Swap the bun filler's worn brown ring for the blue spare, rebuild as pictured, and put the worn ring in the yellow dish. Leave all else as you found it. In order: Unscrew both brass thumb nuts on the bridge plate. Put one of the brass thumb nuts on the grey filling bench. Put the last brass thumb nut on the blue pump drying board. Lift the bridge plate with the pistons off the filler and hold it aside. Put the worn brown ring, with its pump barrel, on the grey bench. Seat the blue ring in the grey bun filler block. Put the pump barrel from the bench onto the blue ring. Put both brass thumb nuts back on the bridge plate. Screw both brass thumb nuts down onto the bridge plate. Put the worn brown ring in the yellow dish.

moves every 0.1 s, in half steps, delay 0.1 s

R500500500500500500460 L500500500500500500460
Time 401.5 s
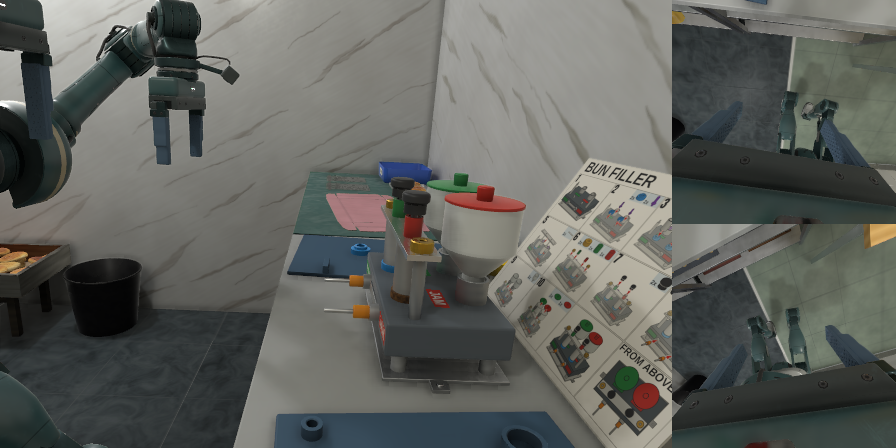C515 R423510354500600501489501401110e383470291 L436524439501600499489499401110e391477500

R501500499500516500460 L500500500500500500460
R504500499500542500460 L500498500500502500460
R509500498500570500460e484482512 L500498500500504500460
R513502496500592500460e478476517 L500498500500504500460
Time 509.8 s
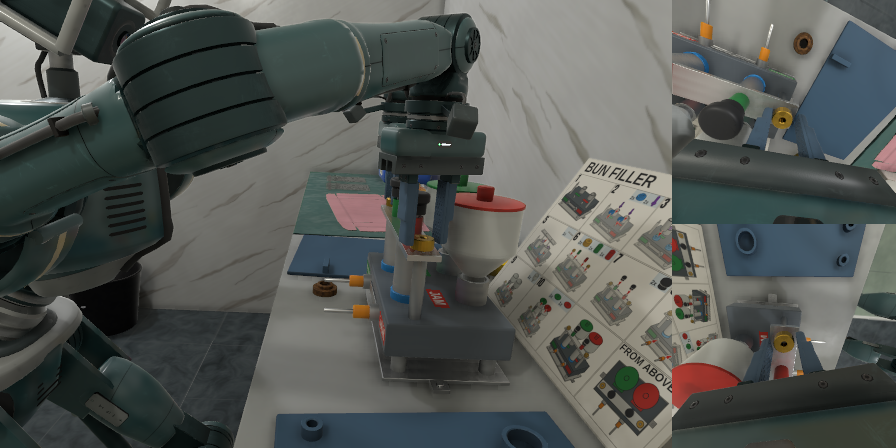C515 R529536378500600500415500448034e482499322 L528536436500600500463500593033e474485488

R500500500499382501500 L500500500501384499500
R500500500500380500500 L500500500500382497500
R500500500501382501500e500500500 L499500501501384499500
R500500500501382501500e496490498 L499500501501382499500
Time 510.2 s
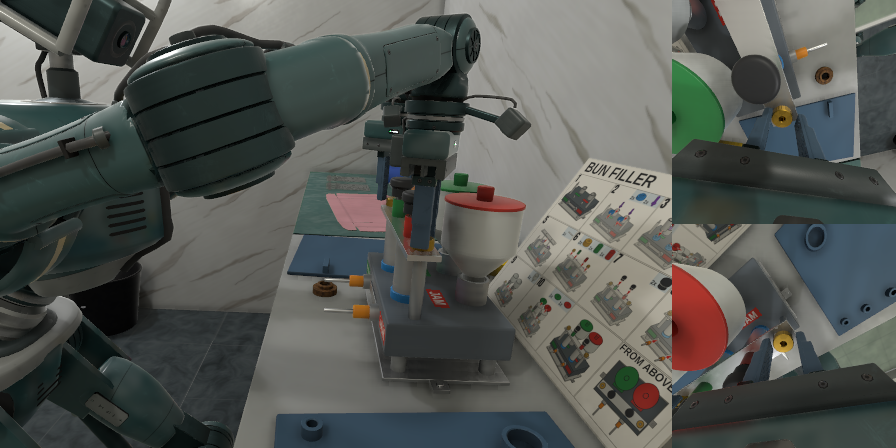C515 R530536378500600500487500401034e483501322 L528536435500600500405500530033e472481485

R500500500500398500487 L499500501501398499487
R500500500500482500500 L500500500500482500500
R500502500500572500500e496488501 L500500500500572503500
R500500497497612500500 L494500500500612503500
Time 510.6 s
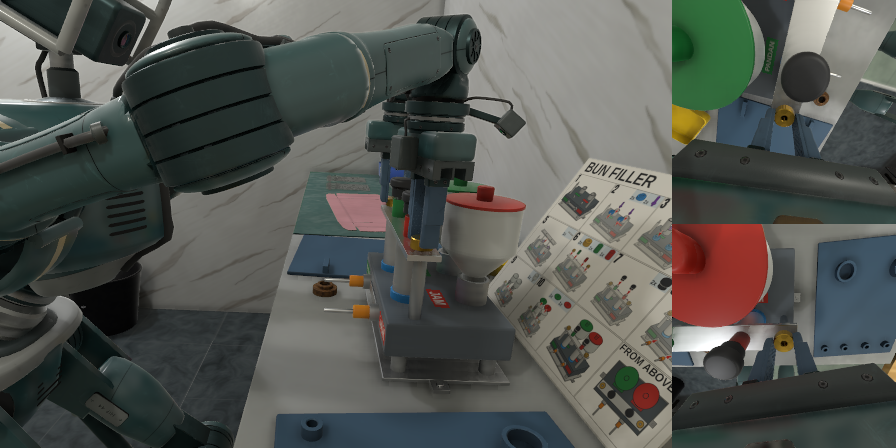C515 R529536378500600500505500400025e482500322 L528536436500600500401500513025e472481485

R500500497499622499500 L494500500500622503500
R500500497499622499500 L494500500501622504500
R500500497499622499500e494482503 L493500501501624504500e511518509
R500500497499620499500 L493500501500622506500
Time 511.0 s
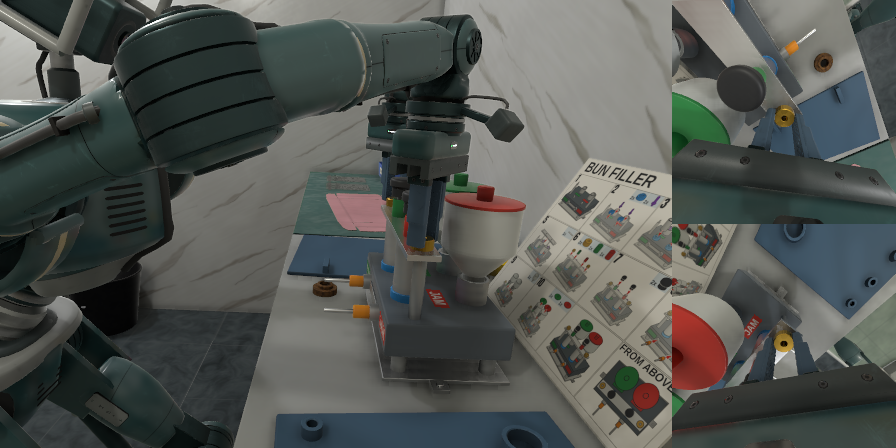C515 R529536378500600501425500434025e481497322 L529536435502600500448501585025e474485487

R500500497497622500500 L493500501500624506500
R500500497497620500500 L491500502503620506500
R500500497497622500500e491480505 L491500502501622504500
R500500497497622500500 L491500502501622504500
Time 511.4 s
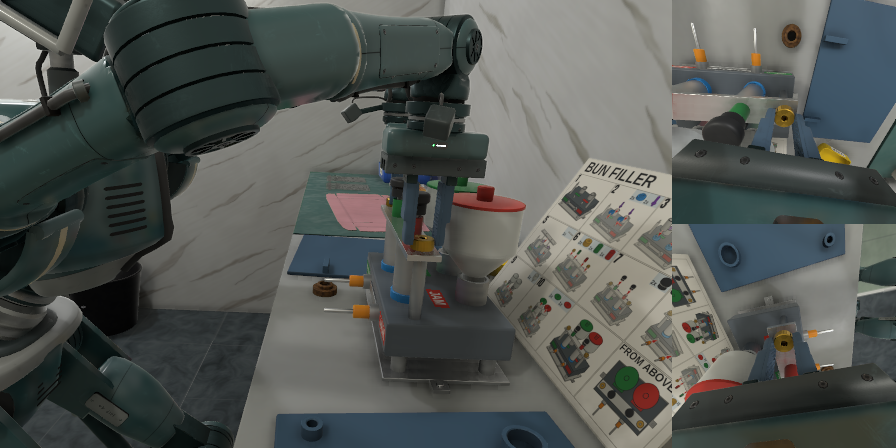C515 R529536378500600501401500517025e479494323 L529536435502600499535500594025e477490489

R500500497497622500500 L493500504503622506500e507516505
R500500497497622500500 L493500504503622506500e507514502
R500500497497622500500 L493500504503622506500e505518506
R500500497497620500500 L494500505503622506500e508518503
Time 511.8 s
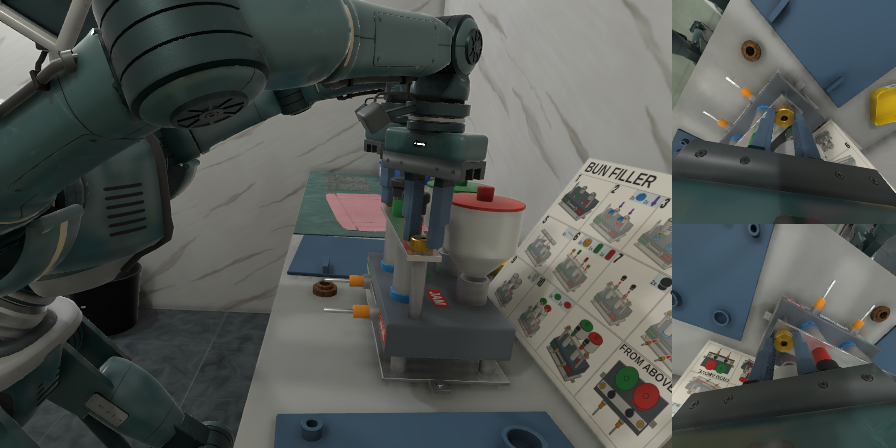C515 R530536378500600501453499588025e478490324 L529536435502600499595498531025e478493490

R500500497497620500500 L494500505503620506500e508520503
R500500497497624500500 L494500505503622506500e507518502
R500500497497622500500 L494500505503620506500e506516500
R499502499497620500500e488474513 L497500505503620506500e506514500
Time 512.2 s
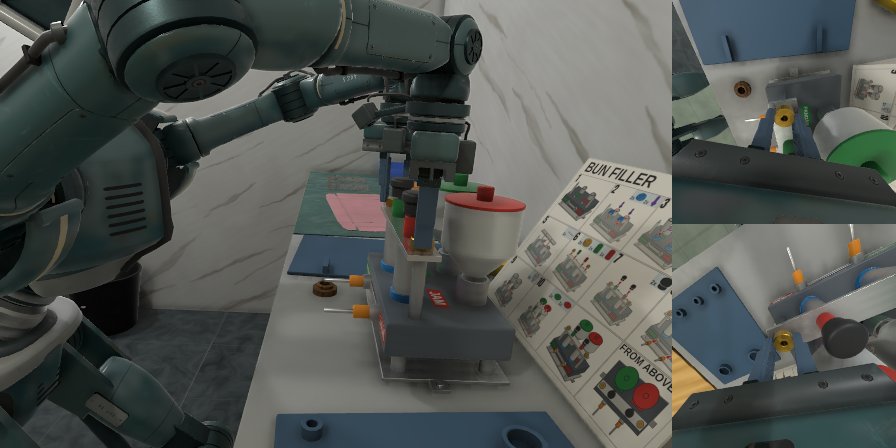C515 R530536378500600501540499592025e476486325 L528536435502600499584498445025e480497491

R499502499497620500500 L497500505503622506500
R499502499496622501500 L498500504501622504500
R499502499496620501500 L498500504501620504500
R499502499499620501500 L497500503501622504500
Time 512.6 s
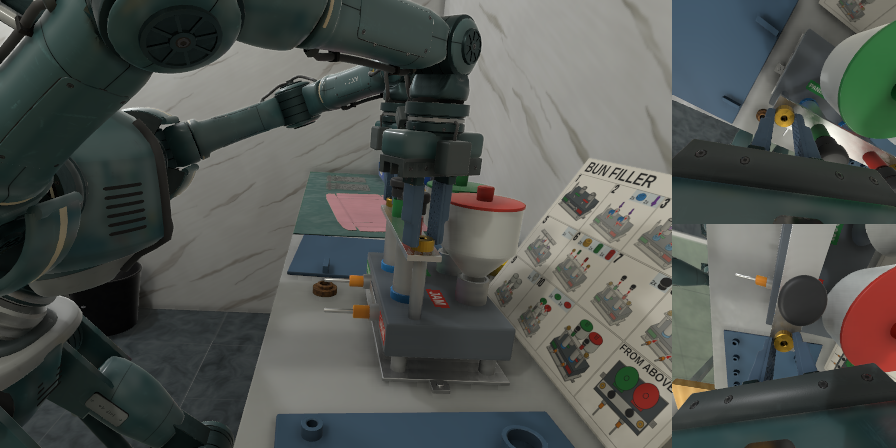C515 R530536378501600500597499525025e473481328 L528536435500600499508499400025e481500491

R499502499499610501500e488476519 L499500501501612504500
R499502499499570501500 L499500501501572501500
hold
hold
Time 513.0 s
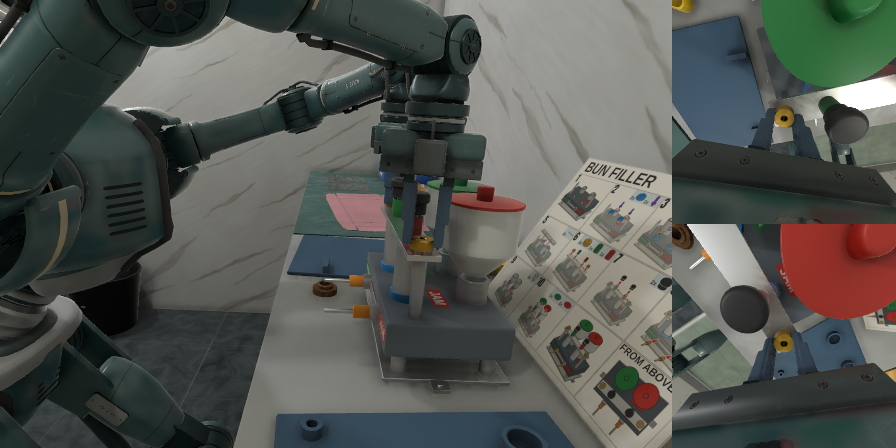C515 R530536378501600501596500472025e471477330 L528536436500600500456500410025e482502490

R499502499499500501500
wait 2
R499502499499450501510 L497500500500452500510
R499502499499400501508 L497500500500402500508e494486500
R499500499501382501500 L499500501501382499500
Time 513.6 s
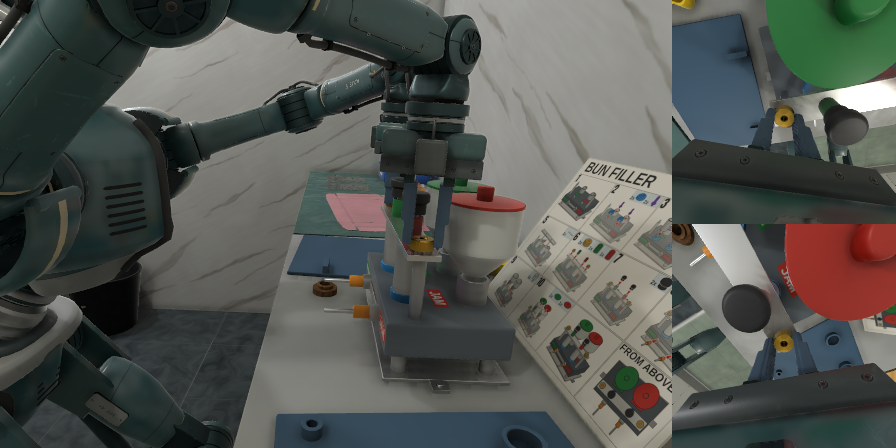C515 R529536378500600500600500497031e473479329 L528536435500600500479500402029e481501491

R500498500501382501500 L501500501501380499500
R501500499500384500500 L500500500500382497500
R501500499500382500500e510518491 L500500500500380497500
R500498500501382501500 L500500500500380497500
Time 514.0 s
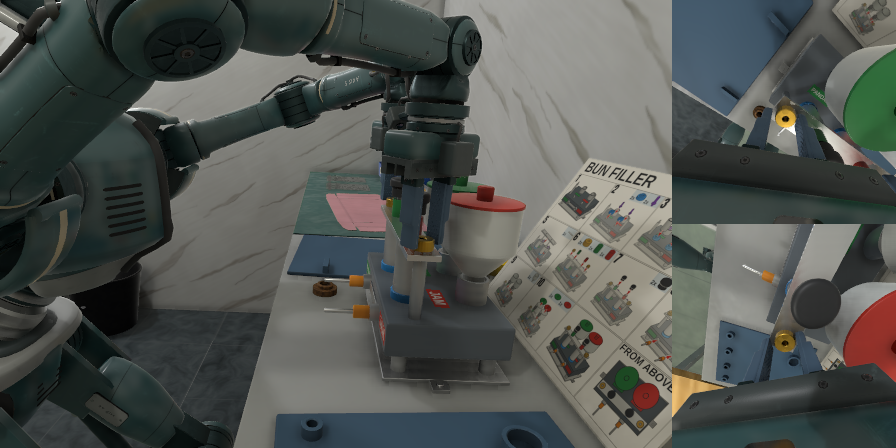C515 R529536378500600500565500576033e475485326 L528536436500600500564500423033e480498491

R501498501501384501500 L500500500500382497500e493480498
R501502501501384501500 L500500500501382499500
R500500500500382500500 L500500500501382499500
R500500500500382500500 L500500500500380497500
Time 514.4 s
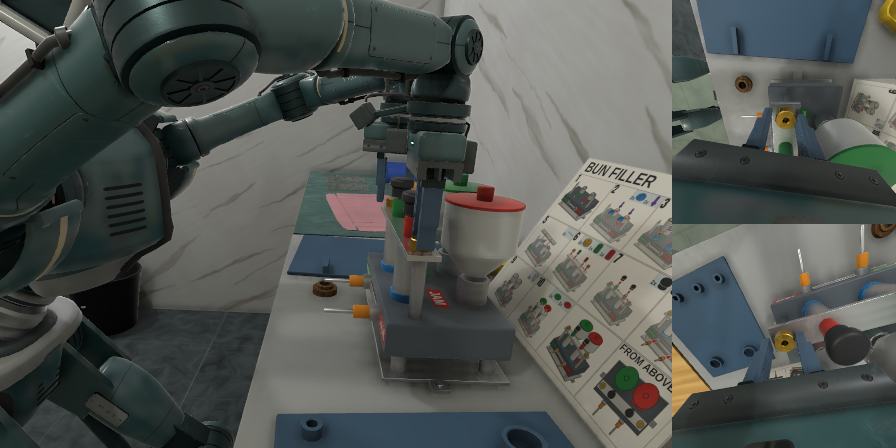C515 R530536378500600500483500598033e478489324 L528536435500600500600500502033e479495490

R500500500501382501500e506514495 L501500501500380497500e490480498
R500500500501384501500 L501500501500382497500
R500500500501384501500 L500500500501382499500
R500500500501382501500 L499500499501382499500
